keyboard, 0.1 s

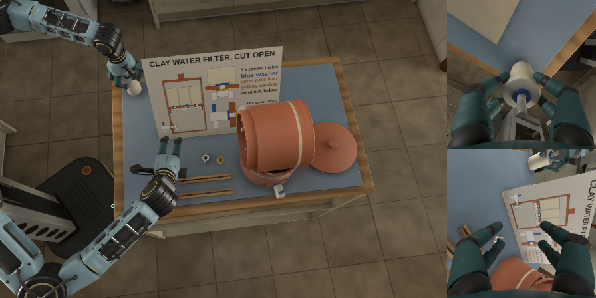R -154 926 307, -1 67 74, 13 -73 67, 58, tips 18 -37 131, 19 37 131, -19 37 131, -19 -37 131. L -332 1023 605, 0 100 0, -77 0 -64, 34, tips 19 25 131, 19 -25 131, -19 -26 131, -19 26 131. Base. Camera 1941, 0 95 32, 100 0 0

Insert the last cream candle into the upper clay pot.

L> x18 thumb 0 -3 -2 index 0 5 -4 middle 0 5 -4 ring 0 -5 -4
